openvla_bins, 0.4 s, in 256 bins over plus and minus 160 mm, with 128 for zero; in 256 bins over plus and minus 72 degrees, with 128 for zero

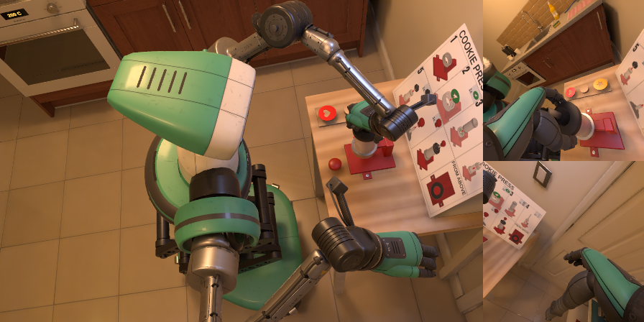R 275 175 814, 18 43 88, 98 -16 -12, 96, tips 15 -12 123, 21 106 124, 4 106 125, -13 107 122, -28 104 102. L 328 -86 1161, 18 41 89, 49 75 -44, 65, tips 15 -7 124, 24 -87 125, 6 -87 125, -10 -40 63, -21 -39 57. Base. Camera 1224, -18 -43 -88

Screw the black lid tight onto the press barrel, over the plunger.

128 128 128 128 128 128 255 128 128 128 128 128 128 128 128 128 128 128 128 128 128 128 128 128 128 142 163 202 134 128 126 127 128 130 128 128 130 128 127 128 124 128 128 126 128 128 128
